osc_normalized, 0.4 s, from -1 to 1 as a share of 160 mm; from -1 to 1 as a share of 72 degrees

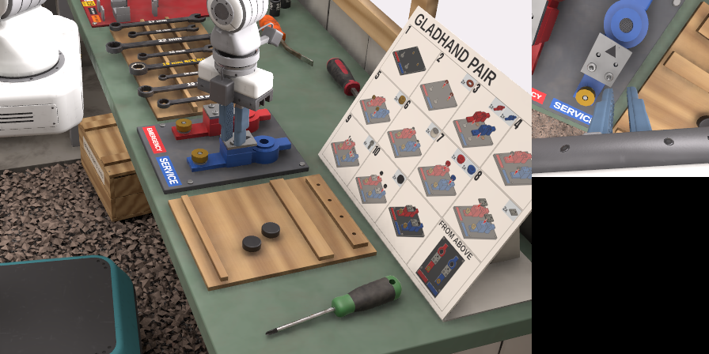R 405 -356 83, 1 0 -100, 70 -72 0, 15. Base. Camera 193 -1447 775, 20 80 -57, 98 -20 5

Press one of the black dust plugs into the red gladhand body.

[0.037, -0.215, 0.006, 0.001, 0.000, 0.433, 0.37, 0.000, 0.000, 0.000]
